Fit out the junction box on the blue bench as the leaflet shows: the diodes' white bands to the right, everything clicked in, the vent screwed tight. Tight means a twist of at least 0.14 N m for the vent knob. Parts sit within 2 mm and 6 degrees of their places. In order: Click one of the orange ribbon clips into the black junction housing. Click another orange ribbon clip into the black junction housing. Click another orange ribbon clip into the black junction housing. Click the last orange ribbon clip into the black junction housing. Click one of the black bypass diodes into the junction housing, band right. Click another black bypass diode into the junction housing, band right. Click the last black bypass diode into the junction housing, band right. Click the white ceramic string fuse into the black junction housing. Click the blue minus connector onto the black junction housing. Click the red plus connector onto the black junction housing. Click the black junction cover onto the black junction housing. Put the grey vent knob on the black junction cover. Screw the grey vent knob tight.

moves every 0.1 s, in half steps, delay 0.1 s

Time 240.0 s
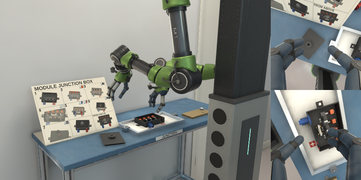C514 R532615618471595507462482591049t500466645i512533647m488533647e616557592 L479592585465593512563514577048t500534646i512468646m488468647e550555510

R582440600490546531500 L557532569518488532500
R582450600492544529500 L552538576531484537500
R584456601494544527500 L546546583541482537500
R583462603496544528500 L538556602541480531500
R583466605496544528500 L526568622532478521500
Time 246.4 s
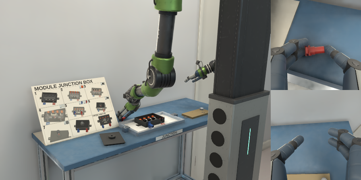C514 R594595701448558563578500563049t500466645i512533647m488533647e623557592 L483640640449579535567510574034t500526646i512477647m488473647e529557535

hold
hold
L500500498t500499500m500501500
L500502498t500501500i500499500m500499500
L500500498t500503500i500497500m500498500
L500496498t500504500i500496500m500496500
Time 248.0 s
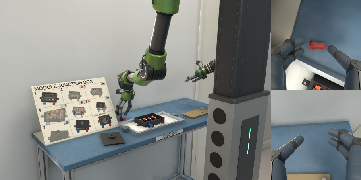C514 R594595701449558563578500563049t500466645i512533647m488533647e623557592 L483634641477597493555519581047t500533646i512469647m488468647e520551554

R501496496 L501494496489492485500
hold
L500498498
L500500498
hold
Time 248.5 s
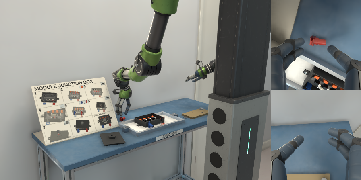C514 R594595701448558563578500563049t500466645i512533647m488533647e623557592 L484633640489598483553521582047t500533646i512469647m488468647e516548561

L500502498
L498514498
L498528498
L498530498
L498524498
L500516498500500500500
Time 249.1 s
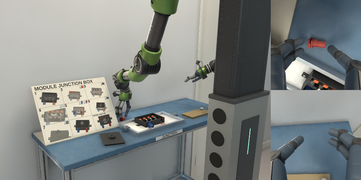C514 R594595701448558563578500563049t500466645i512533647m488533647e623557592 L484637640489598482553521582047t500533646i512469647m488468647e515547562

L500510498
hold
L500502498
hold
hold
hold
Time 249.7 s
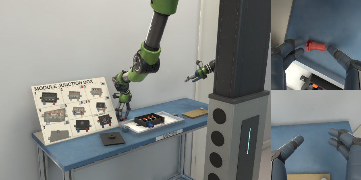C514 R594595701448558563578500563049t500466645i512533647m488533647e623557592 L483639640489598482553521582047t500533646i512469647m488468647e514546564

Lt500494500i500505500m500505500
hold
Lt500494500i500505500m500506500
Lt500494500i500505500m500506500
Lt500498500i500501500m500501500
Lt500493498i500505499m500505499
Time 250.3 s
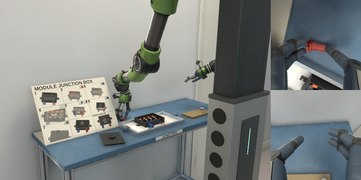C514 R594595701448558563578500563049t500466645i512533647m488533647e623557592 L483639640489598482553521582037t500527646i512473647m488473647e514546564

Lt500487495i500509497m500509497
Lt500484494i500512496m500513496
L500496498
L500492498t500485495i500513496m500513496
L501486496i500513497
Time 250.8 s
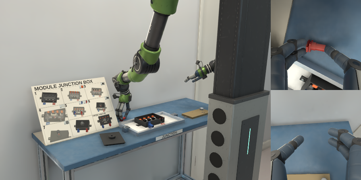C514 R594595701448558563578500563049t500466645i512533647m488533647e623557592 L483639640489598482553521582034t500525645i512474646m488474647e514546564

L501482496
L501476496
L500470498
L500472498
hold
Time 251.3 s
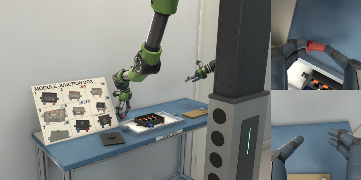C514 R594595701448558563578500563049t500466645i512533647m488533647e623557592 L484635640489598482553521582034t500525645i512474646m488474647e515547562

L500492498
hold
hold
hold
L518484491500520500500
L538470483500544500500
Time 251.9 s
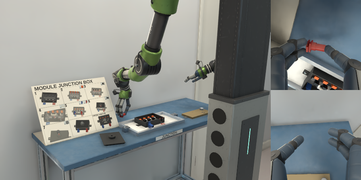C514 R594595701448558563578500563049t500466645i512533647m488533647e623557592 L484633640488598482553521582034t500525645i512474646m488474647e516548561

L566462475500568500500
L586462469500584500500
L601470465500592500500
L606476462500596500500
L608482461500598498500
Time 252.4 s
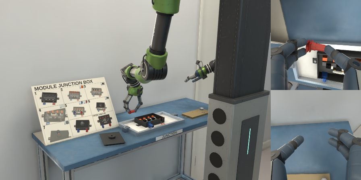C514 R594595701448558563578500563049t500466645i512533647m488533647e623557592 L499626635480598492588521543034t500525645i512474646m488474647e522552553

L608488461500598498500
L608492461500598498500
L608498463500598498500
L606502462500596498500
L602508462500594498500
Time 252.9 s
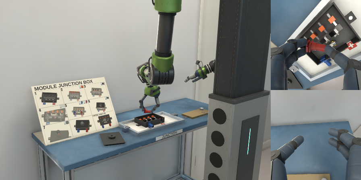C514 R594595701448558563578500563049t500466645i512533647m488533647e623557592 L523624628480598508594521473034t500525645i512474646m488474646e530555544

L591512465500584498500
L578518469500574498500
L559518479500556498500
L542516484500542498500
L522510490500524500500
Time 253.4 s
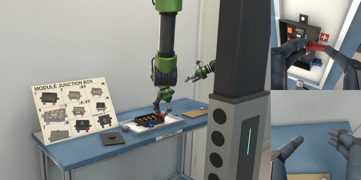C514 R594595701448558563578500563049t500466645i512533647m488533647e623557592 L540627622488598518565521427034t500525645i512474646m488474646e533556540

hold
hold
hold
L498506498498498500500
L498512498
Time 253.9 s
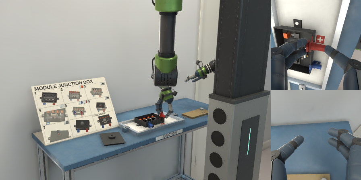C514 R594595701448558563578500563049t500466645i512533647m488533647e623557592 L542628622490598518559521422034t500525645i512474646m488474646e534556540

L500514498
L500510498
L500506498
L498504498
L498506498
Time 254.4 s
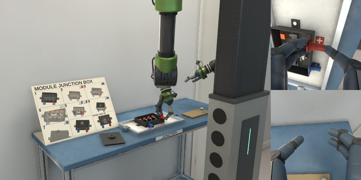C514 R594595701448558563578500563049t500466645i512533647m488533647e623557592 L542631622490598517560520422034t500525645i512474646m488474646e534556541

hold
L500504498
hold
hold
hold
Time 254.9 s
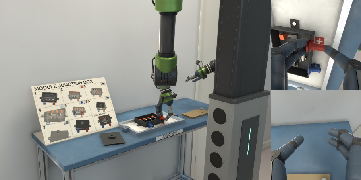C514 R594595701448558563578500563049t500466645i512533647m488533647e623557592 L542632622490598517560520422034t500525645i512474646m488474646e534556541

L500508498
L501516496
L499522496
L498524498
L498518498
L500514498
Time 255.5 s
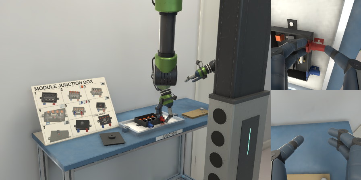C514 R594595701448558563578500563049t500466645i512533647m488533647e623557592 L542635622490598517560520422034t500525645i512474646m488474646e534556542

hold
L501504496
hold
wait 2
Lt500486496i500513496m500513496
hold
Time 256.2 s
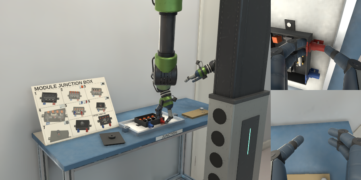C514 R594595701448558563578500563049t500466645i512533647m488533647e623557592 L542637622490598517560520422034t500525645i512474646m488474646e534555542

L499502496
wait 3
Lt500493498i500507498m500507498
Lt500501500i500501500m500501500
Lt500502500i500499500m500499500
Lt500503500i500498500m500498500
Lt500503500i500498500m500498500
hold
Lt500504501
hold
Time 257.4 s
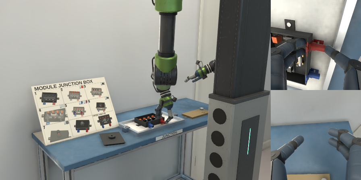C514 R594595701448558563578500563049t500466645i512533647m488533647e623557592 L542637622490598517560520422037t500525644i512471646m488471647e534555543

L501492496t500505501
L501480496t500506501
L505468495501502494500
L511462494505504485500
L518468493507506477500t500501500
L524482493507504475500
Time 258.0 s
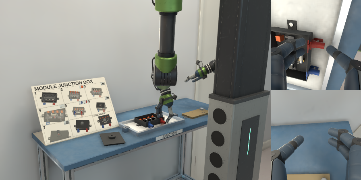C514 R594595701448558563578500563049t500466645i512533647m488533647e623557592 L543633621493598518560519422043t500531645i512471646m488471647e534556541

L524498493504504480500t500499500
L515508495
L507512497
L500512500
L500514500
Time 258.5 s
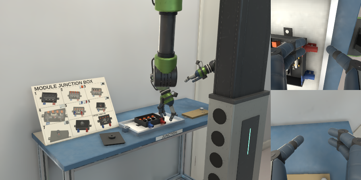C514 R594595701448558563578500563049t500466645i512533647m488533647e623557592 L547632621506598521560514421042t500530645i512471646m488471647e533556538

L500516498
L501518496
L501520496
L499522496498500498500m500498503
hold
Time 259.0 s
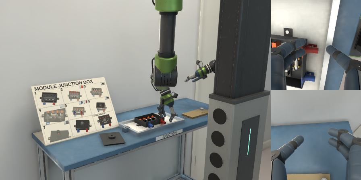C514 R594595701448558563578500563049t500466645i512533647m488533647e623557592 L547633621504597522560515421042t500530645i512471646m488472644e533556539

L501518496m500497504
Lm500497505
Lm500496505
hold
L499512496m500495505
L495498497495500497500m500494505
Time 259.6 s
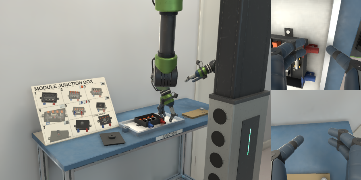C514 R594595701448558563578500563049t500466645i512533647m488533647e623557592 L547633621503597523560516422041t500530645i512471646m488472645e533556539

L484494499489500502500m500494505
L469500502484498509500m500493504
L467512503481498514500
L477522501482496517500m500501498
L492524498487498514500m500504496
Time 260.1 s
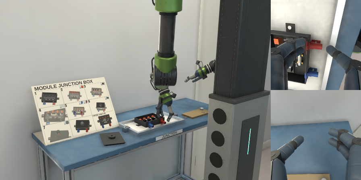C514 R594595702448558563578500563049t500466645i512533647m488533647e623557592 L543633622499599516560513421044t500530645i512471646m488466650e533555543

L498520498
L501512496
Lt500502500
Lt500503501
Lt500504501
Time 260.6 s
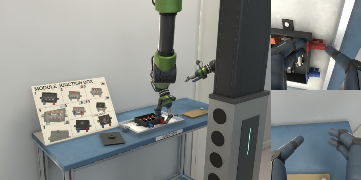C514 R595595701448558563578500563049t500466645i512533647m488533647e623557592 L542637622493599510560512421040t500528645i512471646m488471646e534554547

Lt500505501
L501502496t500505501
Lt500502501i500505500m500505500
Lt500501500
Li500505500
Lt500500501i500501500m500499500
Lt500495499i500504499m500504499
Lt500489497i500509498m500508498
Lt500486496i500512497m500512497
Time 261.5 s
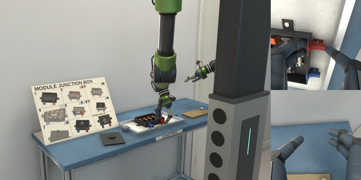C514 R594595701448558563578500563049t500466645i512533647m488533647e623557592 L542637622493599510560512421036t500527645i512474647m488473646e534554548

hold
Lt500487496i500513496m500512497
L501498496
L501496496
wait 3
Lt500494499i500507499m500506499
L501498496t500501500i500501500m500501500
Lt500502500i500499500m500499500
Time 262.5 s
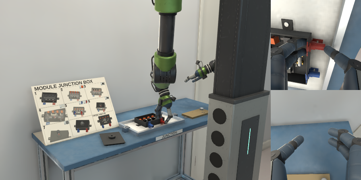C514 R594595701448558563578500563049t500466645i512533647m488533647e623557592 L542637622493599510560512421035t500526645i512473647m488474647e534554547

L500496498t500503500i500498500m500498500
L499484496504500499500t500503500i500497500m500497500
L499470496510500500500
L495456493521502498500t500503500
L486446487527506499500m500499500
L458450465530520502500t500502501
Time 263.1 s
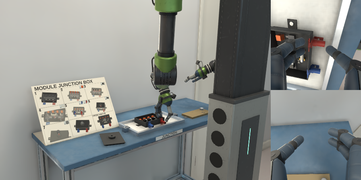C514 R594595701448558563578500563049t500466645i512533647m488533647e623557592 L542632621494598517559517421043t500530645i512470647m488470647e534555543

L428460442529534506500m500499500
L400474420522546513500t500501501
L387484414511550518500
L381492411501552525500
L380500410492552527500
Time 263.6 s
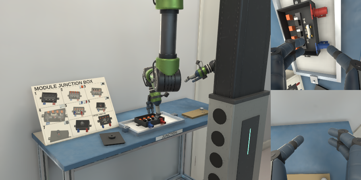C514 R594595701448558563578500563049t500466645i512533647m488533647e623557592 L524624608495594534534534412045t500532646i512470647m488469647e534557521

L380504410488554528500
L380506410484552527500
L381510411481552525500
L381514411473552521500
L383518413467554512500
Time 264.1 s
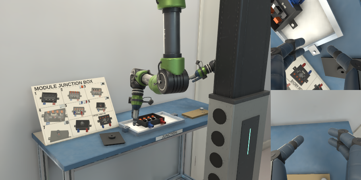C514 R594595701448558563578500563049t500466645i512533647m488533647e623557592 L499626589491595529492528404045t500532646i512470647m488469647e538556512

L386520418463552503500
L396524428464546495500
L412524439467540489500
L434524454477532491500
L454522464485524493500
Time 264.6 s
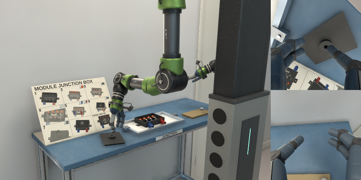C514 R594595701448558563578500563049t500466645i512533647m488533647e623557592 L477630573500600507458507409045t500532646i512470647m488469647e538557518

L474516478
hold
L496502497500502502500
hold
hold
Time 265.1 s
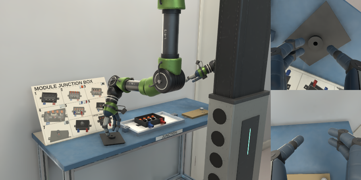C514 R594595701448558563578500563049t500466645i512533647m488533647e623557592 L472633570502600503451504413045t500532646i512470647m488469647e536557521

hold
L500498498
L500506498t500499500m500501500
L500518498502498500500
L500526498
L500526500
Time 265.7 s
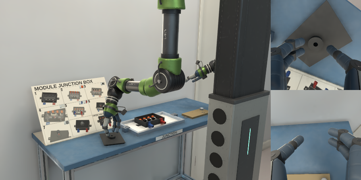C514 R594595701448558563578500563049t500466645i512533647m488533647e623557592 L472635570502600503451504413044t500531646i512470647m488470647e536557521

L500520500
L500516498
L500510498
hold
Lt500501500
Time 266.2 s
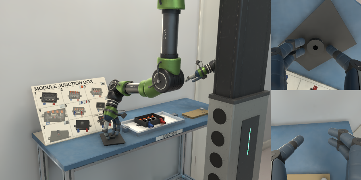C514 R594595701448558563578500563049t500466645i512533647m488533647e623557592 L472638570502600503451504413044t500530645i512470647m488470647e535557522

L500504498500500500500
hold
hold
L500502498t500496501i500506500m500505500
L500500498
